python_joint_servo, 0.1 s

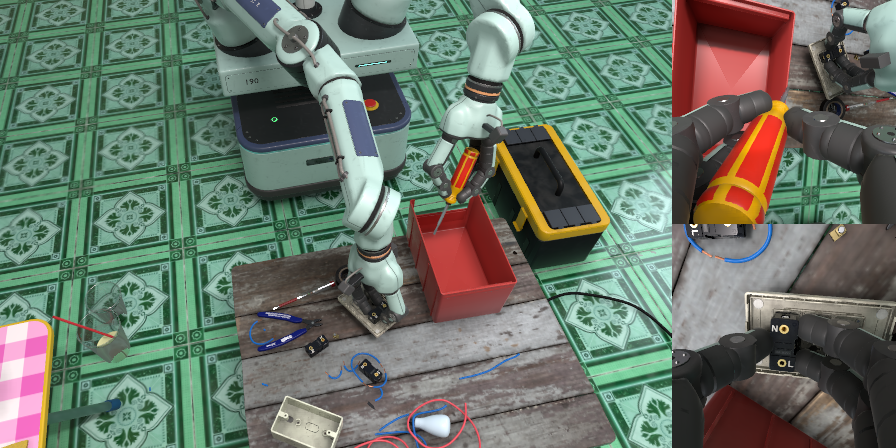R joints -27 94 -76 32 40 84 126, 818 -20 58, 12 7 -99, -87 -47 -14, 15, tips 0 -20 176, 15 18 177, -15 18 178. L joints -29 40 -34 92 13 43 73, 710 134 254, 31 -25 -92, 13 -94 30, 5, tips 0 10 172, 15 -18 176, -15 -16 180. Torso joints 17. Camera 1300 -205 999, -60 13 -79, 22 98 -1
right.servo_j([-0.474, 1.647, -1.329, 0.557, 0.695, 1.472, 2.200])
right.gripper.move(0.015)
right.move_thumb(0.000, -0.020, 0.176)
right.move_index(0.015, 0.018, 0.177)
right.move_middle(-0.015, 0.018, 0.178)
left.servo_j([-0.513, 0.692, -0.592, 1.610, 0.235, 0.759, 1.278])
left.gripper.move(0.005)
left.move_thumb(0.000, 0.010, 0.172)
left.move_index(0.015, -0.018, 0.176)
left.move_middle(-0.015, -0.016, 0.180)
torso.move(0.017)

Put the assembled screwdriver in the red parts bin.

right.servo_j([-0.462, 1.670, -1.316, 0.548, 0.713, 1.434, 2.215])
right.gripper.move(0.000)
right.move_thumb(0.000, 0.003, 0.167)
right.move_index(0.015, 0.000, 0.170)
right.move_middle(-0.015, -0.002, 0.169)
left.servo_j([-0.572, 0.735, -0.653, 1.592, 0.161, 0.699, 1.291])
left.gripper.move(0.000)
left.move_thumb(0.000, -0.010, 0.160)
left.move_index(0.015, 0.004, 0.166)
left.move_middle(-0.015, -0.001, 0.175)
